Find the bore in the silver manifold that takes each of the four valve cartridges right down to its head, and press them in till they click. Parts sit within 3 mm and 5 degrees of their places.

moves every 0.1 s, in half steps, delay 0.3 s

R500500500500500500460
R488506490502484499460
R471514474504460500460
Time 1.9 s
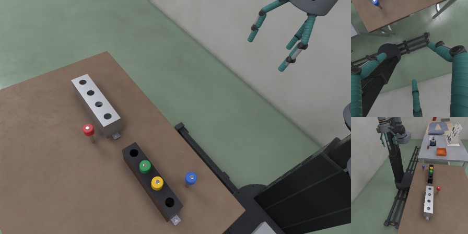C554 R580593377489599497412492548128e616503330

R450522456507438501460
R436528441509424500460
R428532433509416500460
R425534433509414500460
R426534434506416499462
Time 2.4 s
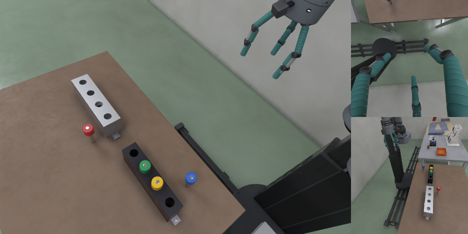C554 R572596370490599497401490514103e614503328

R426534434506416499500
R426532434507416501500
R426532434505416502500
R426532434504416500500
R426534434504416500500
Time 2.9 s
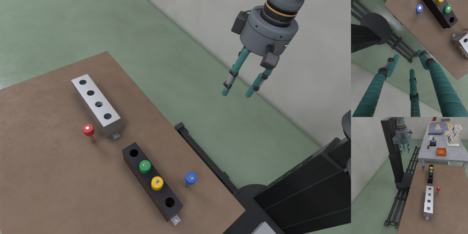C554 R552606351494600498423494437058e602505325

R426534434503414501500
R426534434503414501500
R426534434503416501500
R424534435503416501500
R424534435502416499500
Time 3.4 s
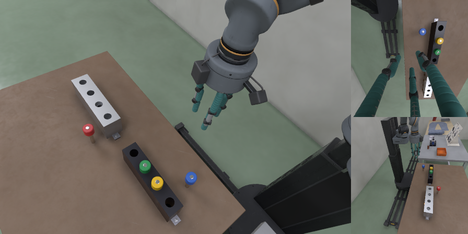C554 R532615332497600499493499400052e585510321

R426534434502416499500
R428540438502416499500
R432550441500416500500
R449552457500430500500
R473544478499456503500
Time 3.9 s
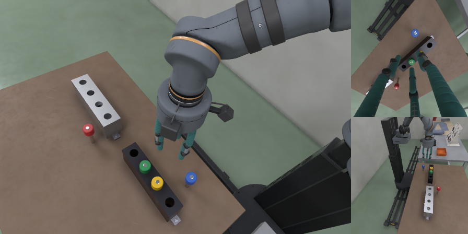C554 R512625314500600500568500427052e566521313

R490528494499478503500
R496510502
hold
hold
R501500502
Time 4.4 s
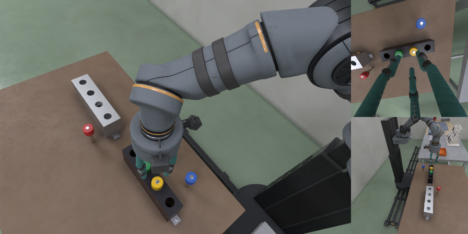C554 R503636305501600500594499466052e555534307

hold
hold
hold
R509528491
R519556484
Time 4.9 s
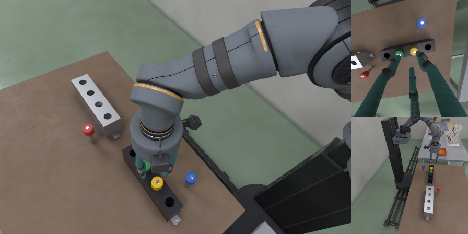C554 R503636305500600500594500465052e555534307

R518570482
R512568487
R506556495
R502538499
R500522500
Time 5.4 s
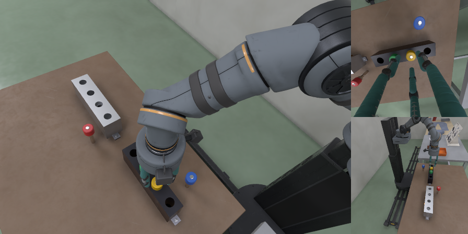C554 R506648302501600500594500465052e553537305

R500512500498500501473
R500506500
R501504502
R500502500
hold
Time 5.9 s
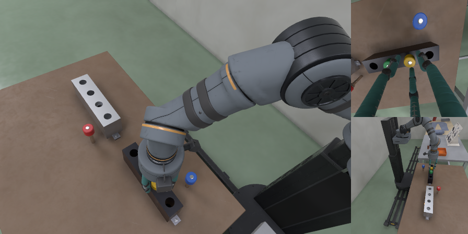C554 R507656302500600500594500465052e550542305

hold
hold
hold
hold
R500478500
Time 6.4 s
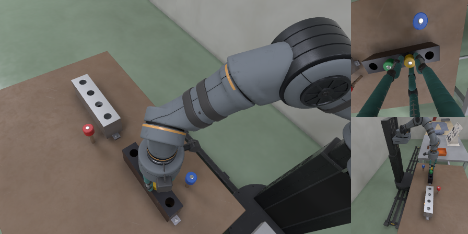C554 R507656302500600499594500465033e550542305

R500452500
R501426502
R501410502
R500404500502500499500
R501408497
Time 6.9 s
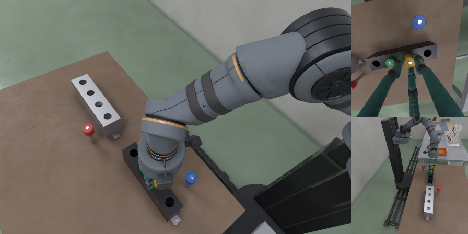C554 R507649302500600499594500465032e551539305

R504430494
R507454492
R504478495
R503494496
hold
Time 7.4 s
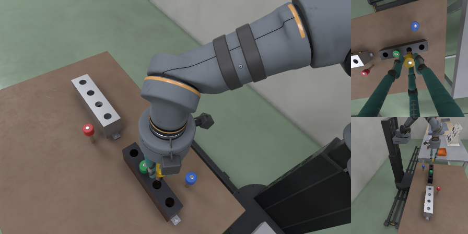C554 R507627301500600500594500465032e560527305

hold
hold
B500495500
B500486500
R497500504 B500475500
B500465500
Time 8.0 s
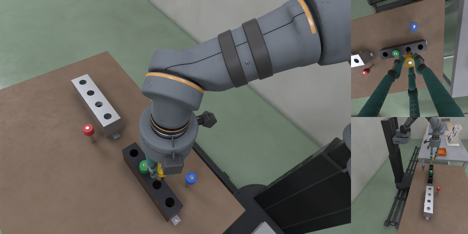C554 R508625301500600500594500465032e561526304

B500457500
B500450500
B500444500
B500438500
B500435499
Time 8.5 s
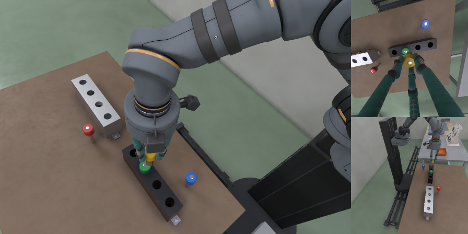C554 R499625312500600500594500465032e551526316

B500433499
B500433500
B500435500
B500438500
B500442500
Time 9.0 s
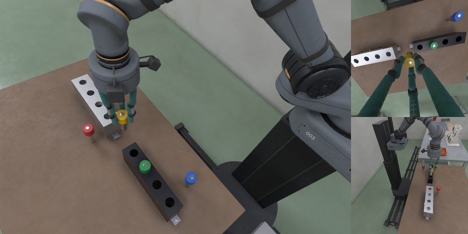C554 R477626340500600500594500465032e530526343

B500448500
B500455500
B501464500
B501472500
B499482500
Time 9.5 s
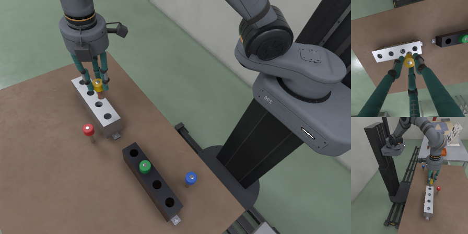C554 R456626366500600500594500465032e509526369

B499492500
hold
hold
hold
hold
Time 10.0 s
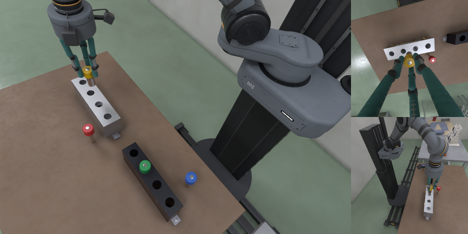C554 R448626377501600500594499465032e501526379

hold
hold
hold
R486516516
R473536532
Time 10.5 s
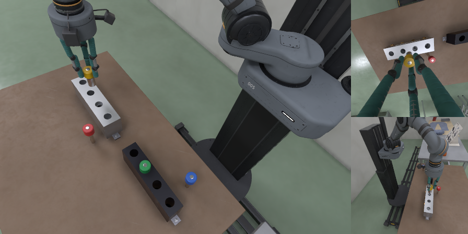C554 R448626376500600500594500465032e501526379

R473550534
R479552524
R488542511
R496528502
R498512501
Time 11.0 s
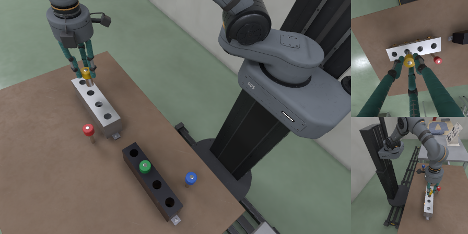C554 R444632381501600500594499465032e496532382

hold
hold
hold
R502500499
hold
